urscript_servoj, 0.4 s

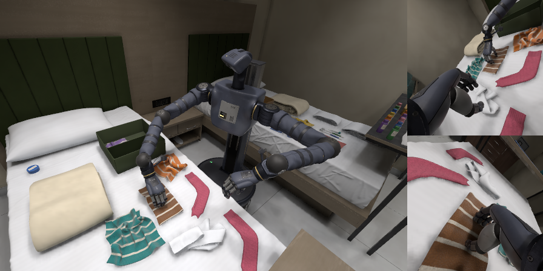R joints 73 16 -89 47 114 -52 -61, 650 -40 597, 0 3 -100, 22 98 3, 51, tips 15 14 124, 21 80 125, 4 80 125, -12 81 122, -28 83 109. L joints 87 75 -84 104 110 -50 -28, 530 289 803, 11 -13 -99, -63 76 -17, 38, tips 15 -20 124, 21 -73 125, 4 -73 125, -13 -74 122, -27 -76 109. Torso joints 465. Base. Camera 1055 478 1437, -68 -47 -56, -60 79 7
servoj([1.2658, 0.2729, -1.5569, 0.8209, 1.9976, -0.9037, -1.0580]) # right
rq_move(119) # right
set_thumb([0.015, 0.014, 0.124]) # right
set_index([0.021, 0.080, 0.125]) # right
set_middle([0.004, 0.080, 0.125]) # right
set_ring([-0.012, 0.081, 0.122]) # right
set_little([-0.028, 0.083, 0.109]) # right
servoj([1.5140, 1.3047, -1.4658, 1.8207, 1.9144, -0.8707, -0.4838]) # left
rq_move(154) # left
set_thumb([0.015, -0.020, 0.124]) # left
set_index([0.021, -0.073, 0.125]) # left
set_middle([0.004, -0.073, 0.125]) # left
set_ring([-0.013, -0.074, 0.122]) # left
set_little([-0.027, -0.076, 0.109]) # left
set_torso([0.465])
set_base([0.000, 0.000, 0.0000])

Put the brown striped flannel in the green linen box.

servoj([1.2609, 0.2688, -1.5548, 0.8120, 1.9979, -0.9039, -1.0651]) # right
rq_move(141) # right
set_thumb([0.015, 0.018, 0.124]) # right
set_index([0.021, 0.075, 0.125]) # right
set_middle([0.004, 0.076, 0.125]) # right
set_ring([-0.012, 0.076, 0.122]) # right
set_little([-0.028, 0.079, 0.109]) # right
servoj([1.5138, 1.3037, -1.4659, 1.8192, 1.9148, -0.8710, -0.4843]) # left
set_index([0.021, -0.074, 0.125]) # left
set_base([0.000, 0.000, -0.0001])
